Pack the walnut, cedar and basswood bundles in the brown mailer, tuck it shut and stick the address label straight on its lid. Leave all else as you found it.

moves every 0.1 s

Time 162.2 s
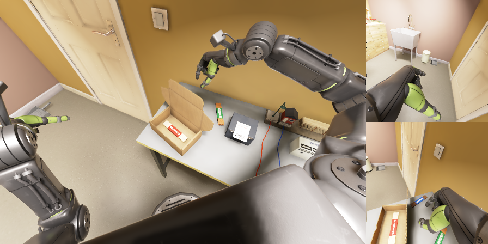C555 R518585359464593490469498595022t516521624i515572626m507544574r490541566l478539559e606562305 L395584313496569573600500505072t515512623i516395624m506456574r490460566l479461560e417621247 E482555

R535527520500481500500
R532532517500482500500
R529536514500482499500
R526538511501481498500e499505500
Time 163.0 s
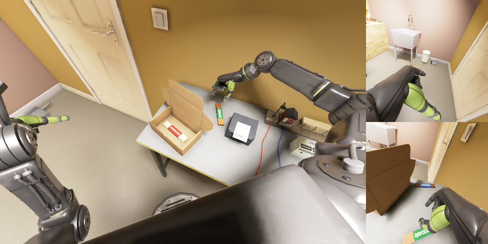C555 R543620370476593473423499564022t516521624i515572626m507544574r490541566l478539559e608569301 L394585313496569573600500505072t515512623i516395624m506456574r490460566l479461560e417621247 E482555

R519546505501482498500
R517547504501484498500
R513542502501487499500
R506531500501493499500
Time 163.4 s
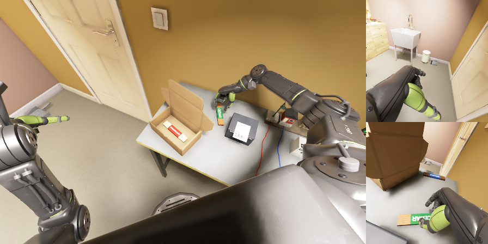C555 R550639371484594469411500546022t516521624i515572626m506544574r490541566l478539559e599578306 L394585313496569573600500505072t515512623i516395624m506456574r490460566l479461560e417621247 E482555

R502518500501497499500
R501507499
R500500499
hold
hold
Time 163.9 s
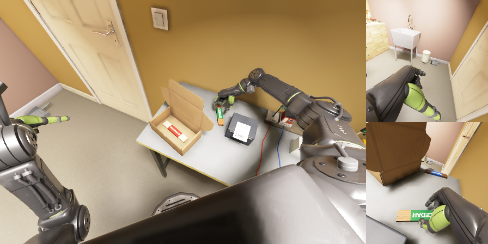C555 R551643371485594469411500545022t516521624i515572626m507544574r490541566l478539559e597581307 L395585313496569573600500505072t515512623i516395624m506456574r490460566l479461560e417621247 E482555

hold
hold
R498498499
hold
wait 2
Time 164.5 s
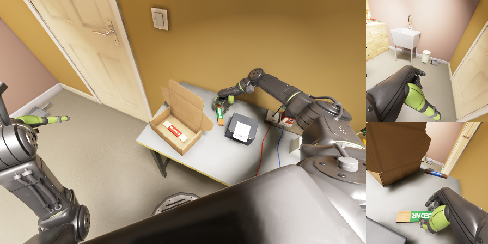C555 R550643371485594469411500545022t516521624i515572626m507544574r490541566l478539559e597581308 L395585313496569573600500505072t515512623i516395624m506456574r490460566l479461560e417621247 E482555

R500502498t500493500i500508500
R500506497
R500508497
R500508498
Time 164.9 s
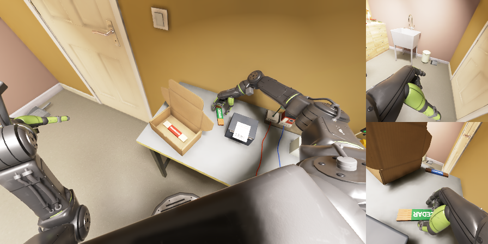C555 R551646371485594469411500545032t515515624i515579626m506544574r490541566l478539559e596582307 L395585313496569573600500505072t515512623i516395624m506456574r490460566l479461560e417621247 E482555

R500509498
R500509498
R500508499
R499507499
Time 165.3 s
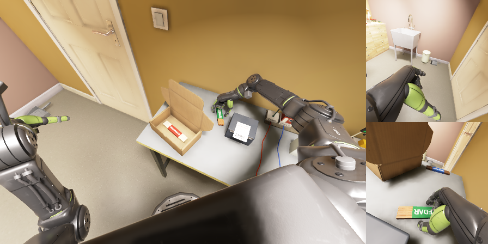C555 R551650371485594469411500545033t516514624i515579626m506544574r490541566l478539559e595584307 L395585313496569573600500505072t515512623i516395624m506456574r490460566l479461560e417621247 E482555

R499504499
Rt499500500
Rt498501500
hold
Rt498506500i499495500
R500502498t499505500
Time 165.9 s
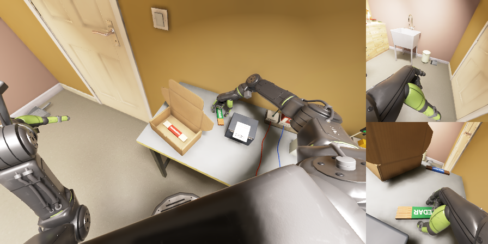C555 R551650371485594469411500545033t516513624i515579625m506544574r490541566l478539559e594584308 L395585313496569573600500505072t515512623i516395624m506456574r490460566l479461560e418621247 E482555

R500501498
Rt499505500i500495500
R501501498t499505500i500494500
hold
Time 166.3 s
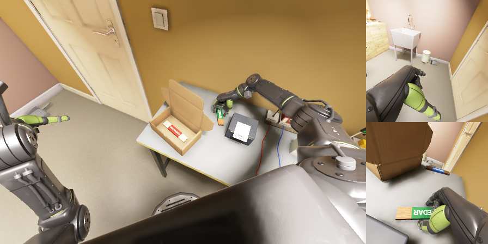C555 R551650371485594469411500545027t516517625i515575626m506544574r490541566l478539559e594584308 L395585313496569573600500505072t515512623i516395624m506456574r490460566l479461560e418621247 E482555

Rt499505500i500494500
Rt499505500i500493500
hold
R500501498t499506500i500493500
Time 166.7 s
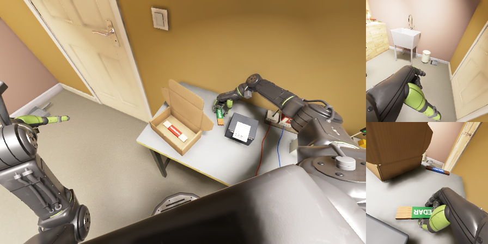C555 R551650371485594469411500545021t516521625i515570626m507544574r490541566l478539559e594584308 L395585313496569573600500505072t515512623i516395624m506456574r490460566l479461560e418621247 E482555

Rt499506499i501492499
Rt499502499i500496499
Rt500507498i501491497
Rt500512497i502486496m500500497r500500497l501500497
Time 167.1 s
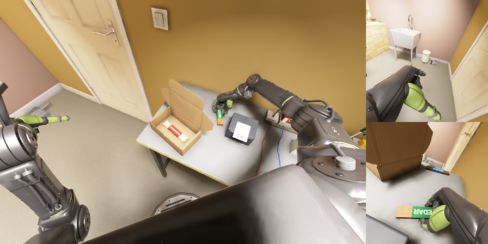C555 R551650371484594469411500545019t516522624i515567626m507544574r490541566l478539559e595584308 L395585313496569573600500505072t515512623i516395624m506456574r490460566l479461560e418621247 E482555

Rt500516497i502484496
R500499498t500515497m500500497r500500497
R500495498m500500497r500500497l501501498e503495500
R500489498m500500497l501501498e505492500
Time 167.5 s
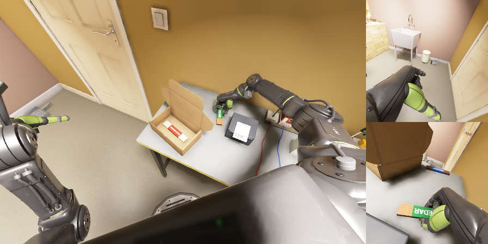C555 R551649371485594469411500545016t516524624i515565625m507544570r490541562l479539556e595583308 L395585313496569573600500505072t515512623i516395624m506456574r490460566l479461560e417621247 E482555

R499478499500501500500t500510498i502490497m500500497r500500497l501501498
R497469499t500506499i501494499m500500497r500500497l500500498
R494460500500502501500m500500497l500500498
R491455501500503502500m500500497r500501498l500501498
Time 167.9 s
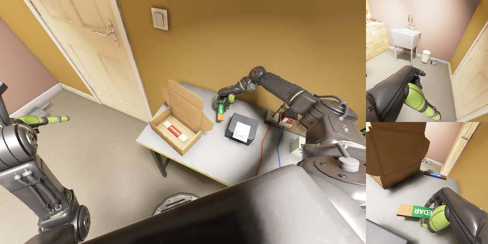C555 R550637371484594469411500547017t516523624i515566626m507544566r490541559l479540553e599578307 L395585313496569573600500505072t515512623i516395624m506456574r490460566l479461560e417621247 E482555

R489453502499504502500i501493498l500501499
R487453502499505502500
R486453501499505502500
R484454500499505502500e504484502
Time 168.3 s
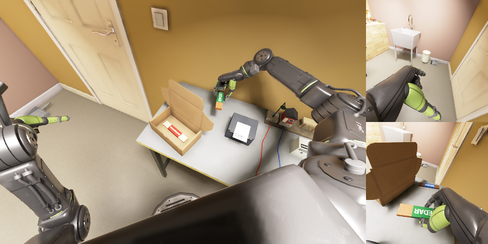C555 R544617372479593470415498552017t516523624i515566625m507544565r490541558l479541552e602572307 L394585313496569573600500505072t515512623i516395624m506456574r490460566l479461560e417621247 E482555

R483455499500506502500
R481455497500507502500
R479457494500507501500
R477458492500507501500
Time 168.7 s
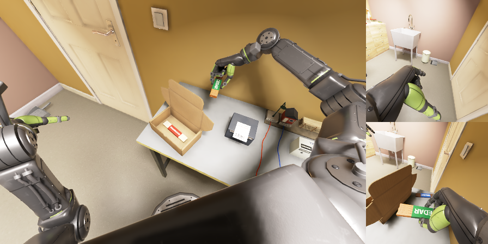C555 R536598372474592472421496561017t516523624i515566625m507544564r490542558l479541552e604566307 L395584313496569573600500505072t515512623i516395624m506456574r490460566l479461560e417621247 E482555

R474460488500508501500
R472463485500508500500
R470467482500509499500t501508498m500500501
R468470478501509499500t501509498i501492498m499500500r500501499
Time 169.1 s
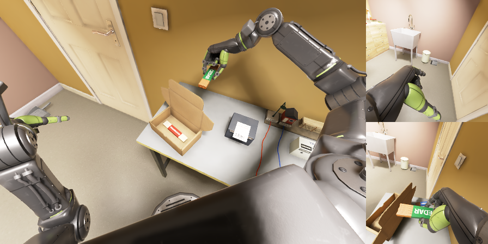C555 R524582366470592476429496570017t516523624i515566625m507544565r490542558l479541552e603561308 L395584313496569573600500505072t515512623i516395624m506456574r490460566l479461560e417621247 E482555

R466475475501509498500t500511498i501490498m500500499l500500499
R465480472501510498500t500512498i501488497l500501499e492490509
R464485470501510498500t500513497i502487496m500501498r499501499
R463490469501510497500t500514497i502485496
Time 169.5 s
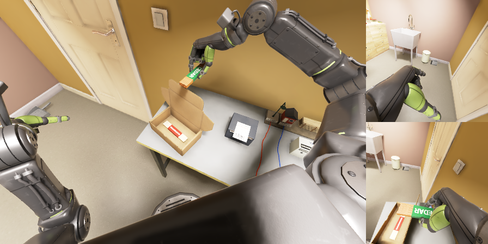C555 R508574356470594482439496579016t516524624i515566626m507545563r490543557l478542551e600558312 L395585313496569573600500505072t515512623i516395624m506456574r490460566l479461560e418621247 E482555

R463498469501511497500
R463504470500512498500i502486496r500500499
R464512471500511498500
R466518473500511498500
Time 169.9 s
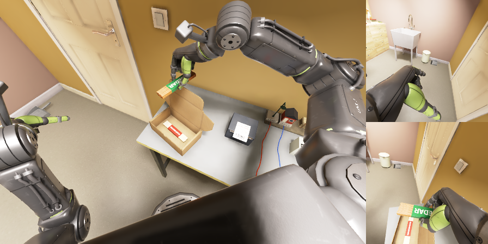C555 R492576344472595487453498588017t516524624i515565625m506545563r490543556l478542551e589558321 L395585313496569573600500505072t515512623i516395624m506456574r490460566l479461560e418621247 E482555

R469525477500511499500
R472531480500510500500t500512497i502488497
R476536484499509501500t500508498i501493498e472517508
R479539487499509501500t500506499i501494499m500500501
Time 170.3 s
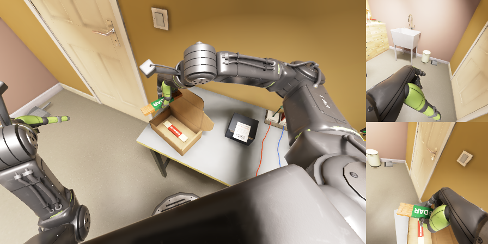C555 R480590336471595491467499594017t516523624i515565626m506545563r490543556l478542551e575564327 L395585313496569573600500505072t515512623i516395624m506456574r490460566l479461560e418621247 E482555

R483541491499509501500m500499502r500500501l501499501
R485543494499508502500
R487543497499507502500i501493498
R489542498499506502500e490524494
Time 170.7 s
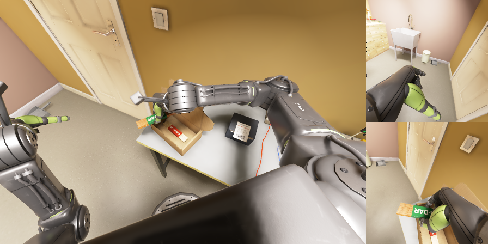C555 R472609333469595493479500598017t516523624i515566626m506544564r490543557l479541552e567576326 L395585313496569573600500505072t515512623i516395624m506456574r490460566l479461560e418621247 E482555

R493534499499505502500r500500501
R496524500500503502500t500508498i501492498
R498512500500502501500t500507499i501494499r500500499
Rr500500499
